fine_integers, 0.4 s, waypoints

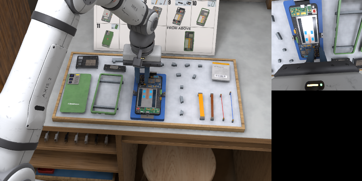R 591 -183 42, 0 0 -100, -11 99 0, 15. Base. Camera -281 -346 912, 68 14 -72, 19 -98 -1
59129,-18284,4159,1769,-31346,-73,1549,0,0,0

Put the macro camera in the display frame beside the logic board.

59197,-18505,5130,1768,-31402,70,5530,1,0,0
